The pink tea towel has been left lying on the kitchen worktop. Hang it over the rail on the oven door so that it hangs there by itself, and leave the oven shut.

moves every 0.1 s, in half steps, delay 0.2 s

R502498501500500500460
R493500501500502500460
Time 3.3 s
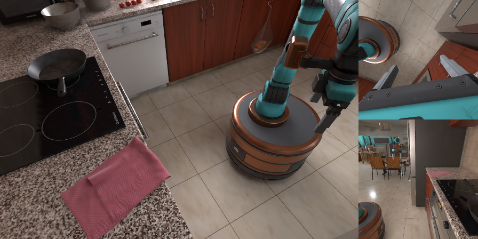C548 R586614346500600500469500405110

R476502500500504500460
R447508499500506500469
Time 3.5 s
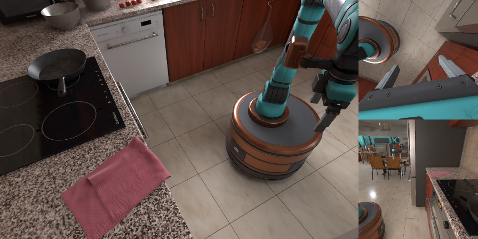C548 R586614346500600500469500405081

R419516499500510500500
R394522499500512500500
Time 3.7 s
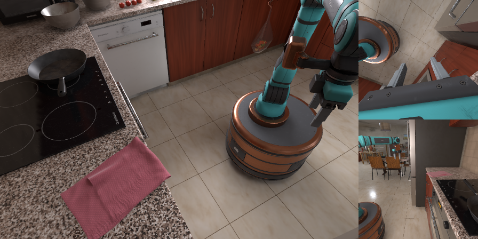C548 R583614346500600500467500406050

R381524499499514502500
R375524498499516502500
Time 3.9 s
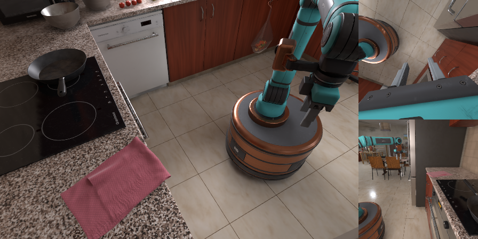C548 R574616345501600500464500407050

R373526497499516502500
R373524497499516502500
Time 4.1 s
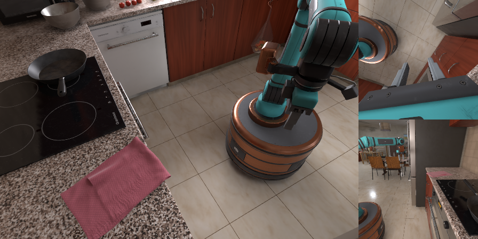C548 R563619345500600500460500408050

R373526497502514501500
R373524497501516503500
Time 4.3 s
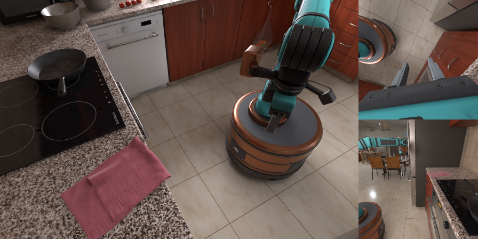C548 R552621345501600500456500410050

R373526497502516501500
R372526499499516502500
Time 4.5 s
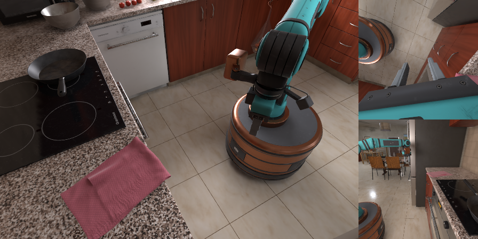C548 R541623344501600500452500412050

R372526499499516502500
R372526499499516502500
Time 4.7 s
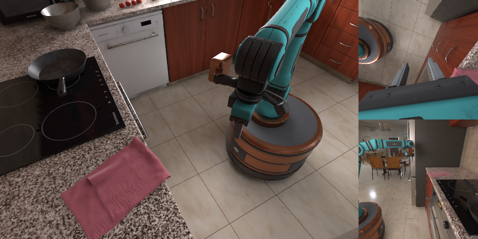C548 R530626344501600500448501415050

R373524497499516502500
R373524497500514500500
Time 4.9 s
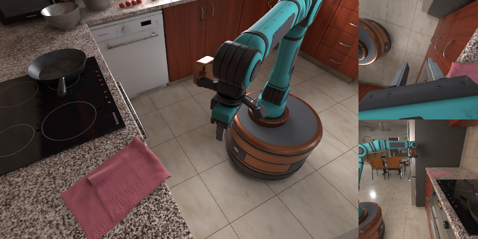C548 R518628344500600500444500417050

R373524497499514502500
R373524497499516502500
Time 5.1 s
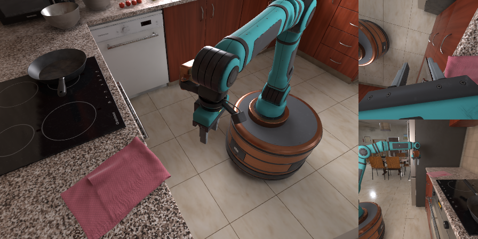C548 R507630343500600500440500420050

R373526497499516502500
R375524498502516501500
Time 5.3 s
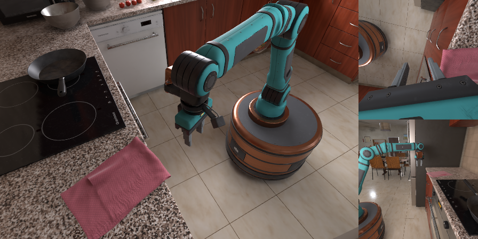C548 R496633343500600500437500423050

R380524496502514501500
R397520498499512502500
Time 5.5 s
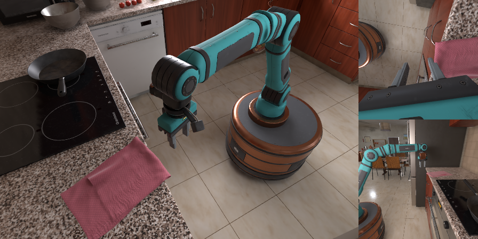C548 R485635343500600500433500426050

R423514499499510502500
R453506502
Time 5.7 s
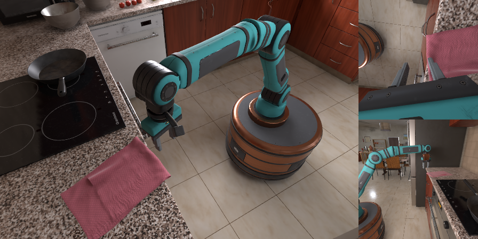C548 R475637342500600500430500429050

hold
hold
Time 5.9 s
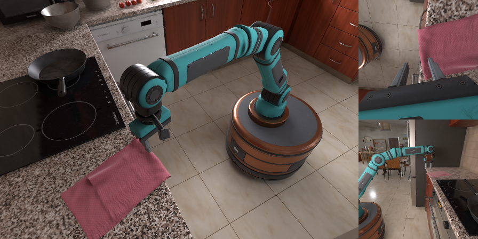C548 R470638342500600500428500430050

hold
hold
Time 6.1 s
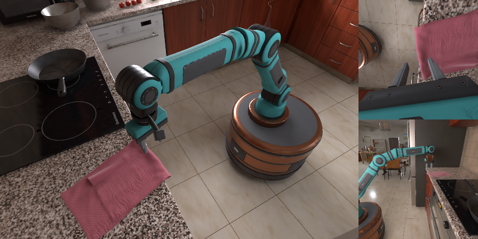C548 R469639342500600500428500430050

hold
hold
R504494502
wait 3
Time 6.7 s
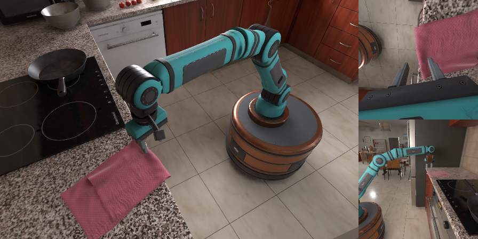C548 R469639342500600500428500430050

hold
R499512502500502500494
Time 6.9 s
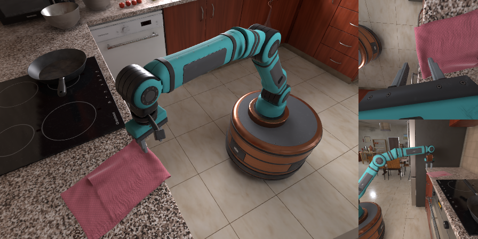C548 R469638342500600500428500430050

R494530504
R487554505
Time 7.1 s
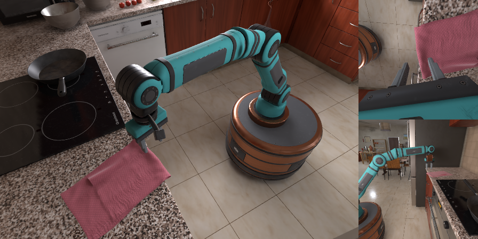C548 R469639342500600500428500431044

R484566506500502500500
R487564505
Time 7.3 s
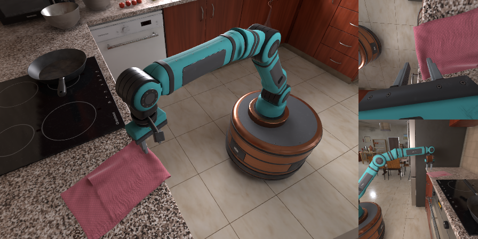C548 R468643342500600500428500431044

R491556505
R498546504
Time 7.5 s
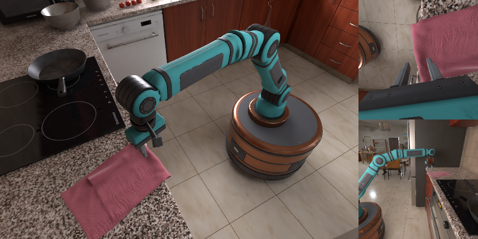C548 R466649343500600500427500431044

R499538502
R502524501
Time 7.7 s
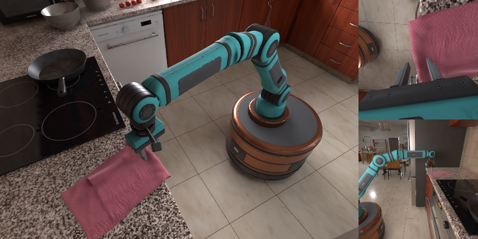C548 R465654343500600500427500432044

hold
hold
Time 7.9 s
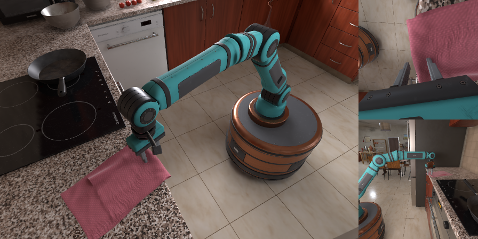C548 R465656343500600500427500432044

R502506501500500500460
R502506501501500498460
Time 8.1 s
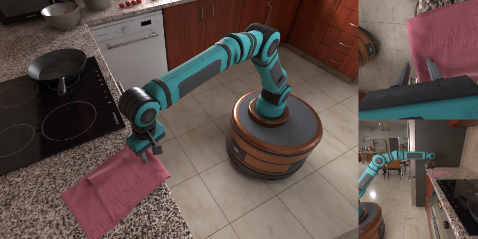C548 R465656343499600500427499432043

R504506502501500498466
R504506502
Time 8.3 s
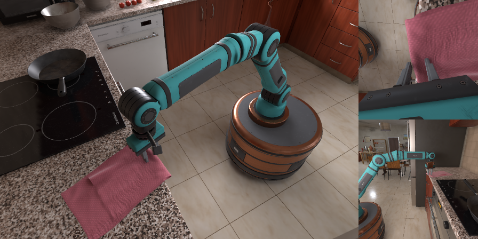C548 R465656343499600499427499432013

hold
hold
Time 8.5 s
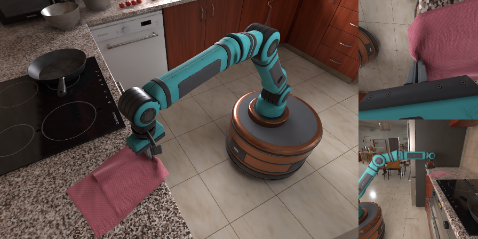C548 R465656343500600499427499432003

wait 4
R509490504
R515472510
R527442522499502502500
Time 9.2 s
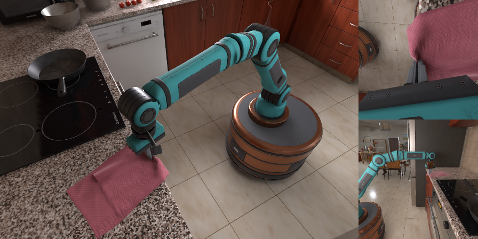C548 R465656343500600500427500432003

R539414534497504507500
R545406550490510515500
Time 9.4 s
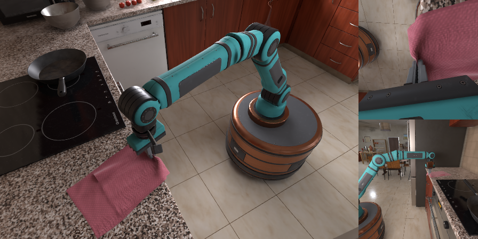C548 R467653344500600500427500432003

R549410561484518524500
R548420571479522530500
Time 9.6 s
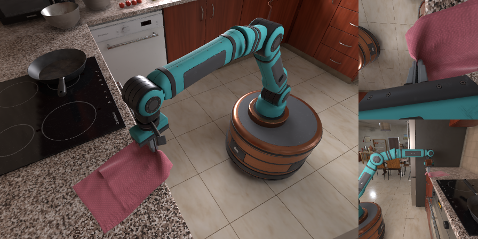C548 R470645348497600498426496433003

R548426580477524534500
R542432584477522534500
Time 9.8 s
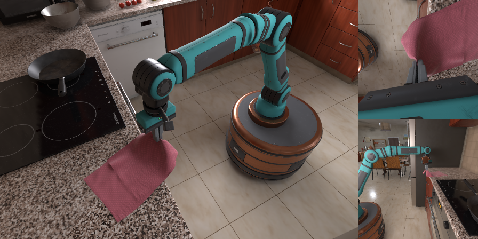C548 R474638353488599493422486439003

R534438587477522534500
R518446588479522530500
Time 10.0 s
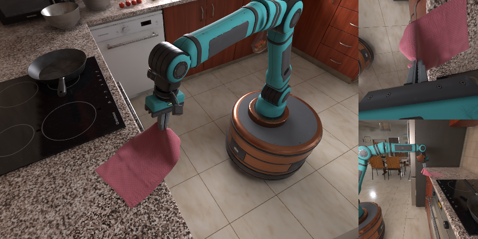C548 R478632361478597487420474446003

R504452595481520526500
R482460604487514518500
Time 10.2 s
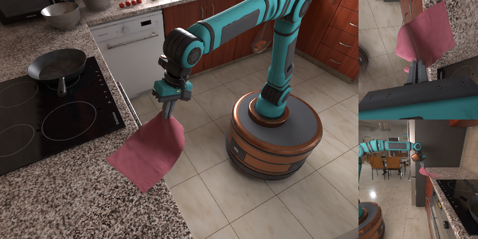C548 R480628368468593482420463453003

R464470613
R445480616
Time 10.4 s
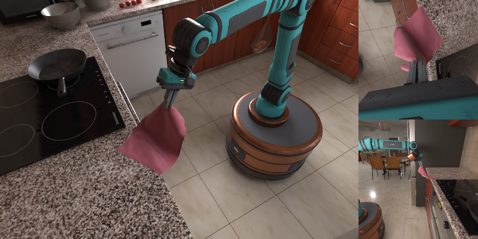C548 R479624376461590479420456459003

R433488614
R425494611502500501500
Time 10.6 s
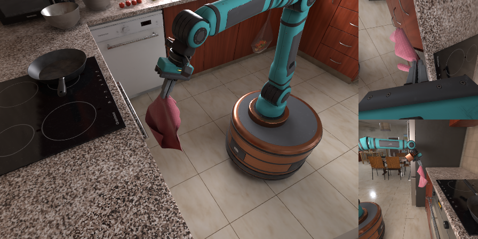C548 R475622386460589479421454460003

R422496609
R420496608
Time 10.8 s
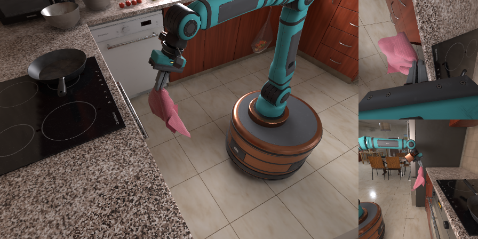C548 R468622396460589479421455460003

R420496608
R420496608
